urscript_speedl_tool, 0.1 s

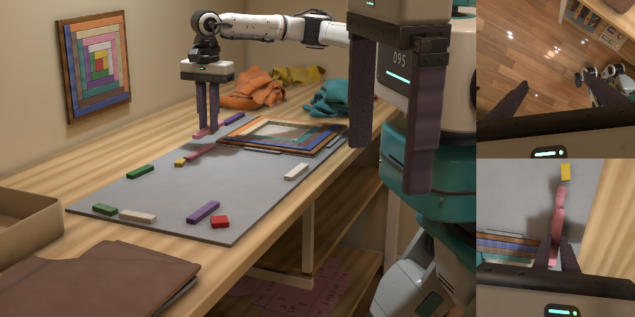R -85 437 1508, -1 100 0, -90 -1 44, 20. L 145 206 585, 0 100 0, -19 0 98, 128. Base. Camera 507, -1 33 94, 100 2 0

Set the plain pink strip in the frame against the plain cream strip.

speedl(in_tool([-0.219, -0.113, 0.001, 0.00, 0.00, 0.00]), a=5) # right
rq_move(233) # right
speedl(in_tool([0.000, 0.000, 0.000, 0.00, 0.00, 0.00]), a=5) # left
rq_move(0) # left
set_base([0.000, 0.000, 0.00])
